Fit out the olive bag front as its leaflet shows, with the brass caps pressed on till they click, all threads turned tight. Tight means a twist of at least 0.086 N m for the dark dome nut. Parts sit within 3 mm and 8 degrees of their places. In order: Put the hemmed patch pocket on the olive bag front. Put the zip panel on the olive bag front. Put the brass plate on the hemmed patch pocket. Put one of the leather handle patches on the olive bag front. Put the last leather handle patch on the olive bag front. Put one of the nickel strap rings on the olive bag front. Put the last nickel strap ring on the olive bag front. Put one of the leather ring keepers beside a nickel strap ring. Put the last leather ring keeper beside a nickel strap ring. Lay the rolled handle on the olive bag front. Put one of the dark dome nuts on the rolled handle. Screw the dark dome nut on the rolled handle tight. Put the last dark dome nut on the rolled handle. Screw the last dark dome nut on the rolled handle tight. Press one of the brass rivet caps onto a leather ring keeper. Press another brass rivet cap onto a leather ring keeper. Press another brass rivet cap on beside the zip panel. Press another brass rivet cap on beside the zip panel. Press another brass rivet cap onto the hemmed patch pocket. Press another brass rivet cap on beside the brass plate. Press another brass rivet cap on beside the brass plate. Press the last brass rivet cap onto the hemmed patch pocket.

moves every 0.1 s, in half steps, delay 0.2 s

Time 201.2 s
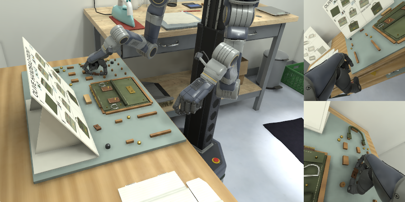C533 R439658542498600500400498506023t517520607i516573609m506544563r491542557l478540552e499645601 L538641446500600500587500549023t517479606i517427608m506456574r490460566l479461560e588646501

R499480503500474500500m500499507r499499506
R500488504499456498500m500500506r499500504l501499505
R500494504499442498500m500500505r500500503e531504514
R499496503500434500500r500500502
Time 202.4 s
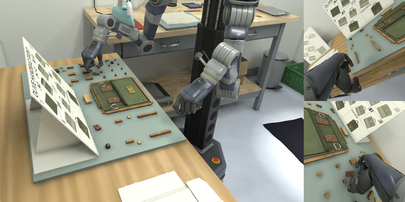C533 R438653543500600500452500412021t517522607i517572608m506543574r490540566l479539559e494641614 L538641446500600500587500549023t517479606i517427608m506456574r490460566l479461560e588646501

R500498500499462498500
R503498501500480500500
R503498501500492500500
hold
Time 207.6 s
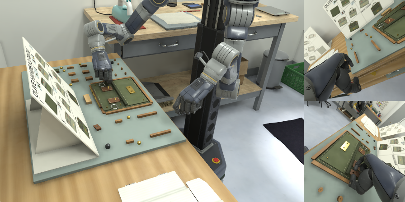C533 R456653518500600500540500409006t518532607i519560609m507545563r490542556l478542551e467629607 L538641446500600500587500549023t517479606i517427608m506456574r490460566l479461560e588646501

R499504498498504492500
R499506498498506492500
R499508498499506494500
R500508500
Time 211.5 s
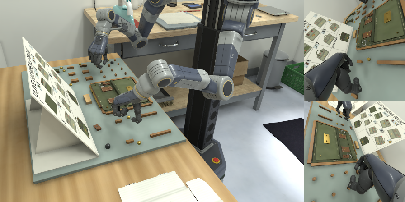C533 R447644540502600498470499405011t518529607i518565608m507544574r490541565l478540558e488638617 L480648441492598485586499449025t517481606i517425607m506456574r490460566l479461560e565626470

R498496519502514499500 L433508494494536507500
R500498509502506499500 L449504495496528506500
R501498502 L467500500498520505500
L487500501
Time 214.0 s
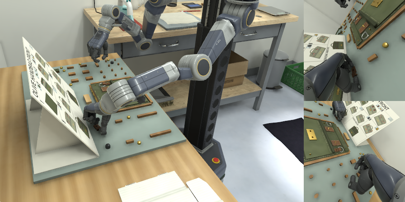C533 R445642547501600500449500414011t518529607i518565608m507544574r490541566l479539559e493640616 L458658441477597488555502417020t516477606i517429607m506456574r490460566l479461560e543606467

Lt501496500i500500501
Lt500499500i500501500
Lt500497499i500504499m500500498r500500498l500500498
Lt500496498i501506497m500500497r500500497
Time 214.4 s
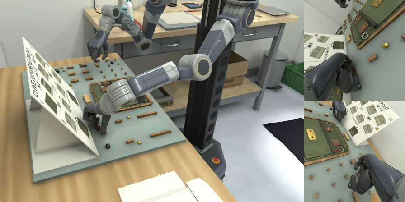C533 R445642547501600500449500414011t518529607i518565608m507544574r490541566l479539559e493640616 L458658441477597488555502417017t517476606i517432608m506456574r490460566l479461560e543606467

Lm500500497l501500497
Lt500494498i501508497m500500497r500500497
Lm500500497r500500497l501499497
Lm500500497
L503500503m500500497r500500497l500500498
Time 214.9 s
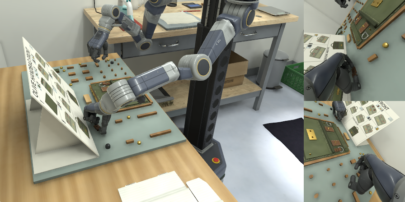C533 R445642547501600500449500414011t518529607i518565608m507544574r490541566l479539559e493640616 L458658441477597488555502417016t517475606i517432607m506456571r490460563l479461557e543606467

L508500507m500500497r500500497l500500498
L512500512
L516500519m500500497r500499497l500499498
L520500524
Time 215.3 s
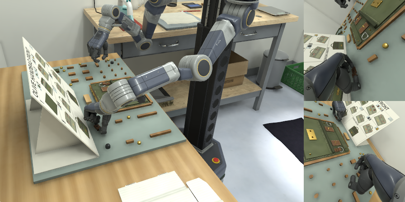C533 R445642547501600500449500414011t518529607i518565608m507544574r490541566l479539559e493640616 L458658441477597488555502417016t517475606i517432608m506456567r490460560l479461554e544607467

L521498526
L520498524m500499498r499499499l500499499
L518498520
L513498514
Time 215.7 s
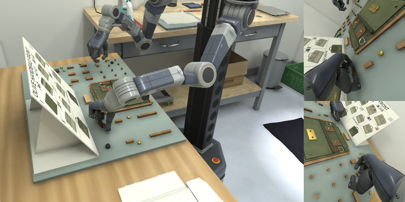C533 R445642547501600500449500414011t518529607i518565608m507544574r490541566l479539559e493640616 L461658446477597488555502417016t517475606i517432608m507456564r491459557l479460552e549614468

L506498508r500498499l500499499
hold
L503500501
hold
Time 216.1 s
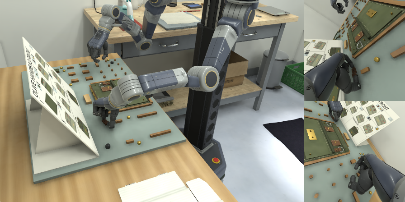C533 R445642547501600500449500414011t518529607i518565608m507544574r490541566l479539559e493640616 L464658449477597488555502417017t517475606i517432608m507455563r490458556l478459551e552618469

Lt500496499i501506498
Lt500499499i500502499
Lt500501500i500499500
Lt500503500i500498500
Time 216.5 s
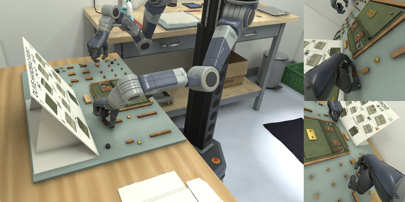C533 R445642547501600500449500414011t518529607i518565608m507544574r490541566l479539559e493640616 L464658449477597488555502417017t517475607i517432608m507455563r490457556l478458551e552618469

Li500497500
hold
hold
hold
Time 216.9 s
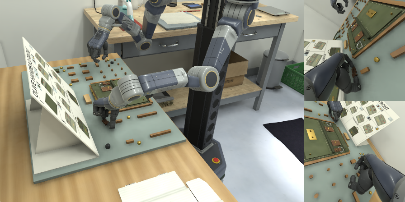C533 R445642547501600500449500414011t518529607i518565608m507544574r490541566l479539559e493640616 L464658449477597488555502417020t517478606i517430608m507455563r490457556l478458551e552618469

L501494502
L501488502i499499500
L503480501500498500500m500501504r500501502l500501501
L504474500500494500500m500502507r500502506l501502505
L502476499502480499500m500501508r500502504l500502504
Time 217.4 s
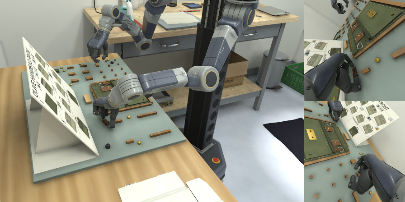C533 R445642547501600500449500414011t518529607i518565608m507544574r490541566l479539559e493640616 L464657449477597488555502417021t517478607i517429608m507455563r490457556l478458551e552618469

L503484501505464496500m500500506r500503504l501502506
L503490501506448493500m500500505r500502504e521522508
L500496500507436492500l501501504
L502498499508432494500
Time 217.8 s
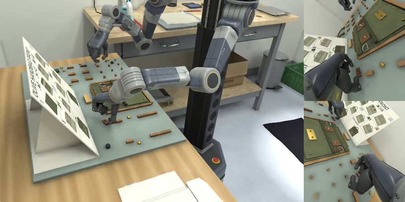C533 R445642547501600500449500414011t518529607i518565608m507544574r490541566l479539559e493640616 L464652449481597486567503426021t517478607i517428608m507457571r490459561l478460555e554620470

L502498499511432495500r500500502
L502496499512432497500
L502496499510432498500r500499501
L504498498510432498500r500499501
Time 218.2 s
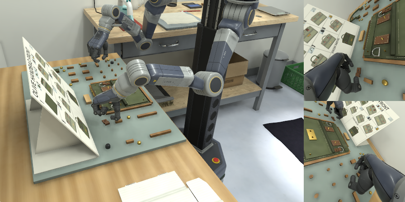C533 R445642547501600500449500414011t518529607i518565608m507544574r490541566l479539559e493640616 L465652449494599486595502469021t517478607i517428608m506457574r490461564l479461559e558626474

L504498498513432499500
L504498498512434501500
L504498498510440502500
L504498500508456503500
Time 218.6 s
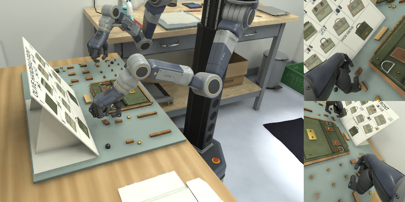C533 R445642547501600500449500414011t518529607i518565608m507544574r490541566l479539559e493640616 L465652448501600494598501520021t517478607i517428608m506457574r490460566l479461559e558630479

L504496500503472503500
L504498498501484502500
hold
hold
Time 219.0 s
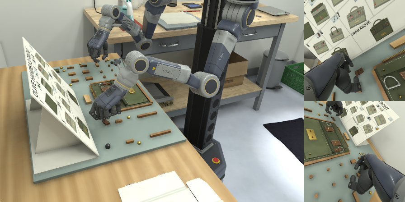C533 R445642547501600500449500414011t518529607i518565608m507544574r490541566l479539559e493640616 L466651448500600500585501553021t517478607i517428608m506457574r490460566l479461559e557631482

L500504504t500496500i500504500
L499510507t500496499i501504499
L497516508499500503500t500497500i500503500
L495518509497498503500t500497499i501504499r500500499
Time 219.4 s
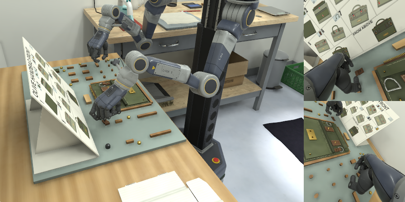C533 R445642547501600500449500414011t518529607i518565608m507544574r490541566l479539559e493640616 L465652448499600500583501555020t517478607i517429608m506457574r490460566l479461559e557631482

L496520506497498503500t500491497i501508497m500500497r500500497l500499498
L499518503t500501500i500502500m500499500r499500500l500499500
L501514502t500502501i499497501r500500501l500500501
L501510502i499495502m500500502
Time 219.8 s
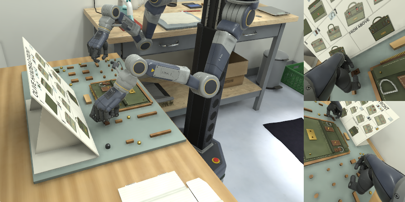C533 R445642547501600500449500414011t518529607i518565608m507544574r490541566l479539559e493640616 L464655450498600498583503556013t517474606i517433607m506457574r490460566l479461559e558633484

hold
hold
Lt501497500i501504500
Lt501496500
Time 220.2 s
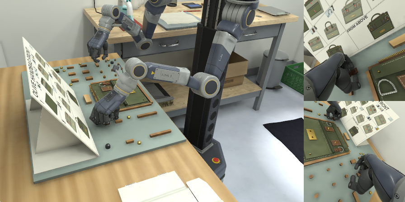C533 R445642547501600500449500414011t518529607i518565608m507544574r490541566l479539559e493640616 L464658450497600498583503556014t517474606i517432607m507457574r490460566l479461560e559634485

Li501505500
Lt500497500i500505500
Lt500498500i500505500
Lt500498500i500505500
